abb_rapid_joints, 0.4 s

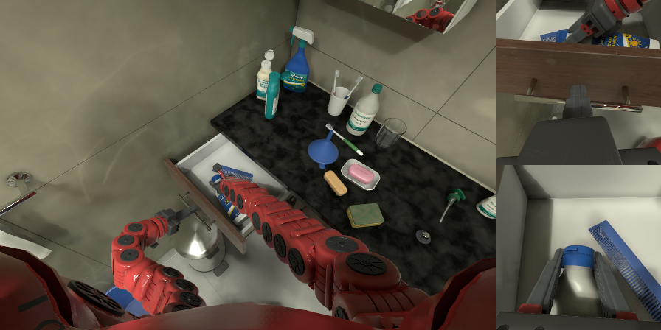R joints -4 15 -11 1 3 -3 154, 662 141 26, 55 42 -72, 60 -80 0, 39. L joints 63 -2 -13 23 28 -32 -97, 513 211 70, 64 -52 -57, -59 -81 8, 0. Torso joints 782. Camera 154 3 928, 54 1 -84, 2 -100 0
T_ROB_R: MoveAbsJ [-4.0,14.9,-10.9,1.3,3.3,-3.4,153.9], vmax, fine, tool0;
T_ROB_R: g_MoveTo 39.4;
T_ROB_L: MoveAbsJ [63.4,-2.2,-12.7,22.6,28.4,-32.2,-97.3], vmax, fine, tool0;
T_ROB_L: g_MoveTo 0.0;
Set_torso [781.6];

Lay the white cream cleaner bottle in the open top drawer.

T_ROB_R: MoveAbsJ [-2.4,15.2,-11.6,0.2,5.0,-2.1,151.4], vmax, fine, tool0;
T_ROB_R: g_MoveTo 66.4;
